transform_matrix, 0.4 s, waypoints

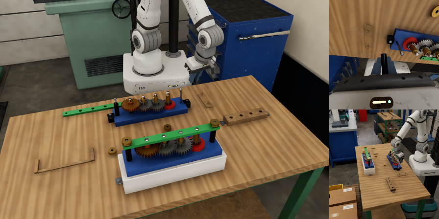R 336 175 134, -31 -15 -94, 41 -91 1, 16. Base. Camera 1248 -50 724, -77 9 -63, 12 99 -1
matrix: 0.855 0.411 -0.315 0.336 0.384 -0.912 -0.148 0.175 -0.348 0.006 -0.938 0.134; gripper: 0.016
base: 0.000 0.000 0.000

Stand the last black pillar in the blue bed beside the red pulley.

matrix: 0.293 0.914 -0.280 0.346 0.644 -0.405 -0.649 0.145 -0.707 0.010 -0.707 0.148; gripper: 0.000
